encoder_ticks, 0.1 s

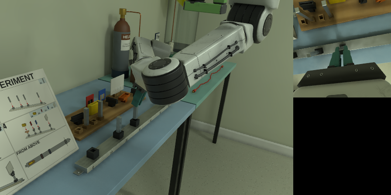R joints -77 71 102 133 -52 -84 123, 677 37 123, 33 0 -94, 0 -100 0, 13. Torso joints 469. Base. Camera 209 901 541, 41 -83 -37, -88 -47 8
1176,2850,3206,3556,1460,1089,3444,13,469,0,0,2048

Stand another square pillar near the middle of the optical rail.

1176,2849,3208,3555,1462,1091,3445,3,469,0,0,2048
